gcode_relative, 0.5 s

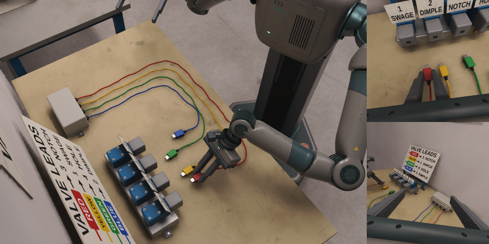R 337 -490 1126, 93 23 -28, 26 -96 8, 128. L 622 -7 867, 52 -23 -83, -40 -92 0, 23. Camera 1082 282 2044, -43 -33 -84, -59 80 -1

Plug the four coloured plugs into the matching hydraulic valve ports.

T2 G91 G1 X2.9 Y-96.1 Z21.3 A0.0 B-0.3 C2.3 S0.0
